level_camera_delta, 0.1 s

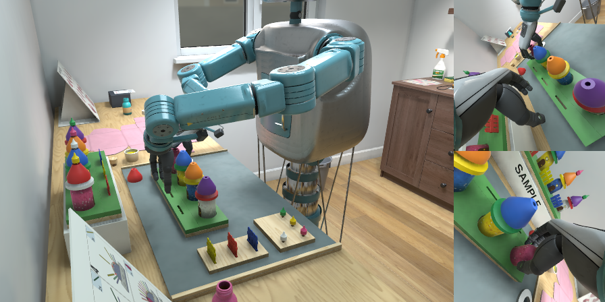R -167 452 1032, -13 95 28, -92 -1 -39, 38, tips 13 18 124, 21 70 125, 3 72 126. L -161 395 785, 0 100 0, 40 0 -92, 60, tips 16 -9 125, 21 -84 126, 4 -84 126. Base. Camera 520, 0 37 93, 100 1 0

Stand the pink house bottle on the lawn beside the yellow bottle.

R500500500500500500503t500499500i500502500m500503500 L500500500500500500501t500500500i500500500m500501500
